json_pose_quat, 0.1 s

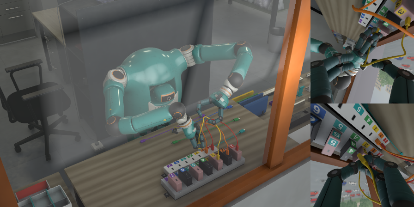R 555 -76 151, 19 42 -89, -70 69 18, 0, tips 0 -5 141, 12 11 145, -12 -7 141. L 522 -37 261, 8 -84 -54, 91 28 -29, 36, tips 0 27 130, 12 -26 131, -12 -26 131. Base. Camera 1536 -898 1233, -71 43 -55, 54 84 -4
{"right": {"position": [0.555, -0.076, 0.151], "rotation": [0.171, -0.355, 0.904, 0.165], "gripper": 0.000, "thumb": [0.000, -0.005, 0.141], "index": [0.012, 0.011, 0.145], "middle": [-0.012, -0.007, 0.141]}, "left": {"position": [0.522, -0.037, 0.261], "rotation": [0.293, 0.466, 0.745, -0.378], "gripper": 0.036, "thumb": [0.000, 0.027, 0.130], "index": [0.012, -0.026, 0.131], "middle": [-0.012, -0.026, 0.131]}, "base": [0.000, 0.000, 0.000]}

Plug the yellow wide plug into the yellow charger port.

{"right": {"position": [0.550, -0.081, 0.150], "rotation": [0.173, -0.327, 0.914, 0.166], "thumb": [0.000, 0.023, 0.120], "index": [0.012, -0.017, 0.129], "middle": [-0.012, -0.025, 0.127]}, "left": {"position": [0.521, -0.025, 0.270]}}
